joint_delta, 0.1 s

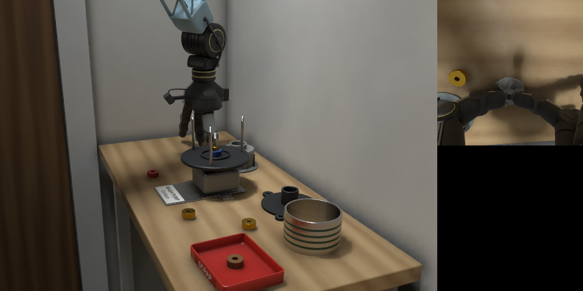R joints -7 43 6 99 -3 37 -57, 741 144 19, 2 4 -100, 34 94 4, 10, tips 0 -19 158, 30 113 166, 0 14 160, -30 113 167. Torso joints 517. Camera 51 -839 409, 57 76 -31, 80 -60 0

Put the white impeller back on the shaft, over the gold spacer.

R505484502506501509497490t500504498i500492505m500494497r500493504
